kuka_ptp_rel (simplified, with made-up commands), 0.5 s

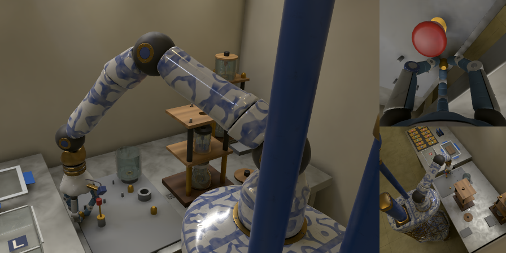R joints -23 58 18 87 -24 39 -38, 487 304 25, 0 1 -100, 1 100 1, 19, tips 0 -15 147, 17 9 147, -16 9 147. Torso joints 579. Base. Camera -299 462 676, 75 -51 -43, -55 -84 3

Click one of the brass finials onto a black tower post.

GRIP(0.0)
SET_thumb({thumb_x 0.0, thumb_y 19.4, thumb_z -11.0})
SET_index({index_x -23.7, index_y -13.0, index_z -18.5})
SET_middle({middle_x 23.9, middle_y -13.8, middle_z -18.0})
